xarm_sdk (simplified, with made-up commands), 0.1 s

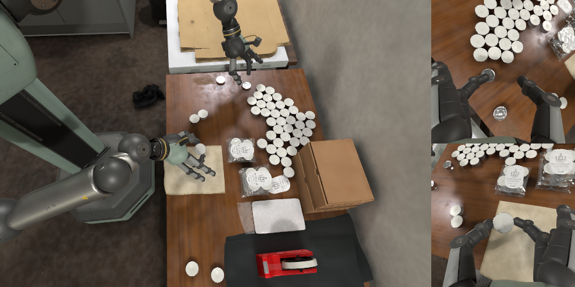R 514 280 830, 30 63 -71, 86 -51 -9, 34, tips 0 -26 145, 23 93 137, 0 26 147, -23 93 137. L 452 610 839, 54 -11 -83, 6 -98 17, 50, tips 0 35 145, 23 -97 134, 0 -33 147, -23 -98 133. Camera 713 79 1519, -22 33 -92, 78 63 4
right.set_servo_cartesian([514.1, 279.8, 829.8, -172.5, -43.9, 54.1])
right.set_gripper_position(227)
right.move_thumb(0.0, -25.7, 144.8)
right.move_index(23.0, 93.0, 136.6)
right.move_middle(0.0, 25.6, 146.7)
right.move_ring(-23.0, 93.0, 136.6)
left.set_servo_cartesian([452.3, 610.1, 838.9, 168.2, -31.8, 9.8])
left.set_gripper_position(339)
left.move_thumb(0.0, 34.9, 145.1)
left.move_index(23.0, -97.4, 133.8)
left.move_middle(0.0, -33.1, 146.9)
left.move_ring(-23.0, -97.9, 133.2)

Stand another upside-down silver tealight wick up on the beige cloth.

right.set_servo_cartesian([513.2, 280.8, 807.9, -179.0, -37.6, 56.8])
right.set_gripper_position(128)
right.move_thumb(0.0, -23.0, 144.2)
right.move_index(23.0, 92.9, 136.7)
right.move_middle(0.0, 20.3, 145.7)
right.move_ring(-23.0, 92.9, 136.7)
left.set_servo_cartesian([449.1, 630.3, 816.2, 177.3, -32.8, 2.5])
left.set_gripper_position(343)
left.move_thumb(0.0, 35.2, 145.2)
left.move_index(23.0, -101.2, 130.9)
left.move_middle(0.0, -33.2, 146.9)
left.move_ring(-23.0, -103.9, 127.2)
